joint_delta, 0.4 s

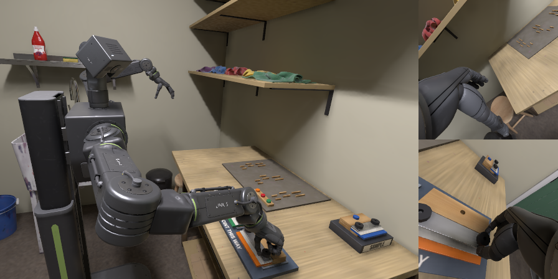R joints 104 88 -120 107 54 -48 55, 477 -473 58, 0 -1 -100, 94 -34 0, 18, tips 12 17 104, 13 59 105, 6 37 61, -8 34 54, -18 33 49. L joints 38 119 -15 108 115 -70 10, 378 448 373, 0 0 -100, -100 0 0, 81, tips 13 10 103, 18 -89 104, 3 -90 105, -11 -90 102, -24 -88 86. Torso joints 664. Base. Camera 95 -868 559, 39 87 -31, 92 -39 6

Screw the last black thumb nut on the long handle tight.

R500500500500500500500488t486509500i515491499m500500500r500500500l500500500
